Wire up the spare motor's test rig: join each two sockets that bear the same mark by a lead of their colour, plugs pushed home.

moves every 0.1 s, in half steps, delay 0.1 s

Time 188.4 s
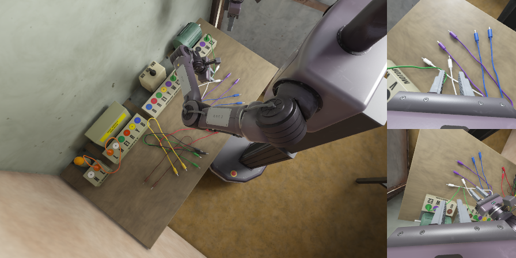C575 R553714425499597475483475405023e624625453 L539760387548587511509508401030e515682310

L501510498488482496500
L500506497494492498500
L501502498
hold
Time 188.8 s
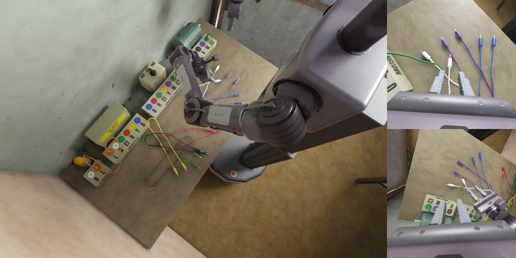C575 R553714425499597475483475405023e624625453 L539762387550586510520500402030e516682311

hold
L511508498
L520518500
L532530501
L538540504
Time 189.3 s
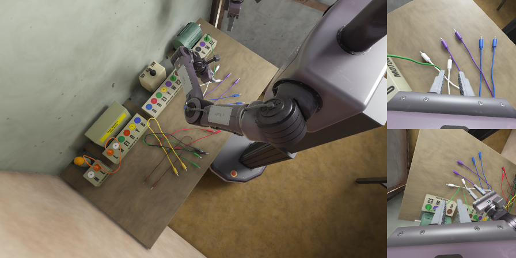C575 R553714425499597475483475405023e624625453 L542764388550586510520500402030e519684312

L536544502
L529544502
L517538501
L506526499
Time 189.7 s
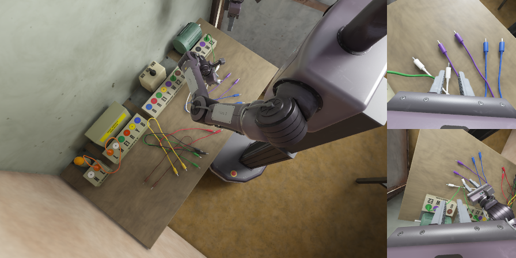C575 R553714425499597475483475405023e624625453 L549774389550586510520500402030e523686315

L501514498
hold
hold
L501500496499500502470
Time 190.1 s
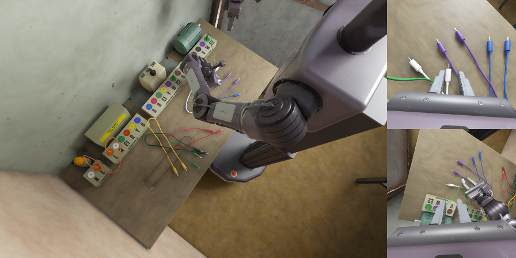C575 R553714425499597475483475405023e624625453 L549776389550586510520500402030e524686316

hold
hold
hold
hold
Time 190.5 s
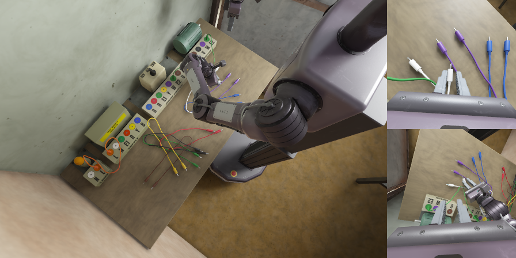C575 R553714425499597475483475405023e624625453 L549776389549586510520499402012e524686315

hold
hold
hold
L500484497503500500500
L498462496504502498500
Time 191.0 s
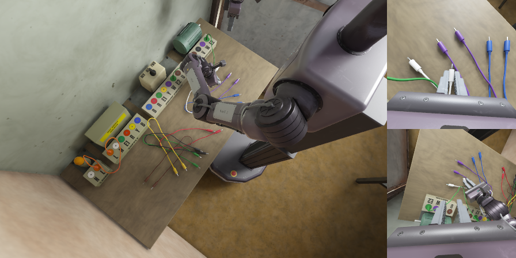C575 R553714425499597475483475405023e624625453 L549774389549586510520500402011e523686314

L496438492507504498500
L494418488511508496500e467494457
L493402482520510493500e462494441
L489390482530512493500e457488427
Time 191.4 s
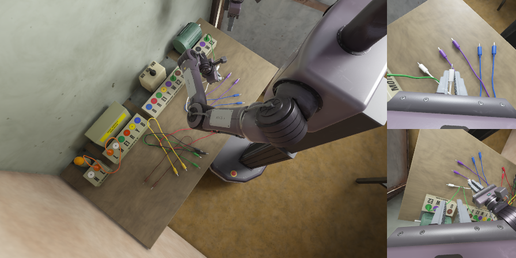C575 R553714425499597475483475405023e624625453 L548757387552584516515509402011e517685304

L487390480538512494500e458480417
L487392480543512493500e467482415
L486392479548512494500
L486394479549512495500
